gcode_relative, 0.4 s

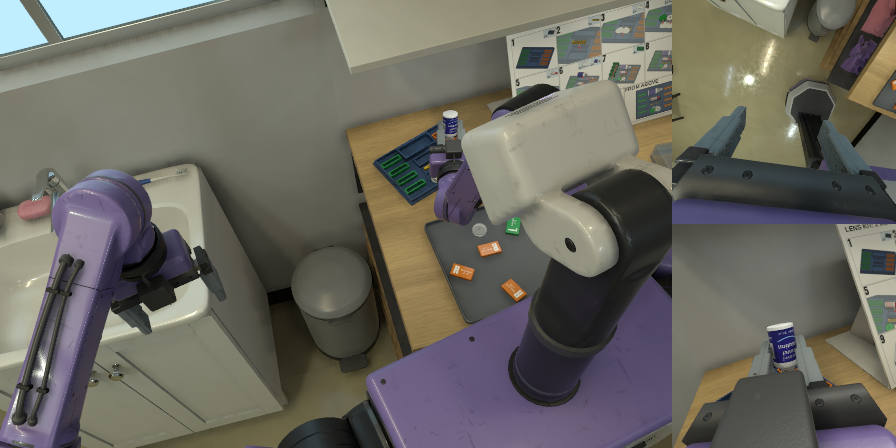R 661 -256 928, 89 -45 -3, -45 -89 0, 31. L 340 341 1205, 0 0 -100, 0 -100 0, 94. Base. Camera -71 197 1827, 56 -12 -82, -39 -91 -14

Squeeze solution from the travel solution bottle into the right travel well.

T1 G91 G1 X0.0 Y0.0 Z0.0 A0.0 B0.0 C0.0 S1.0
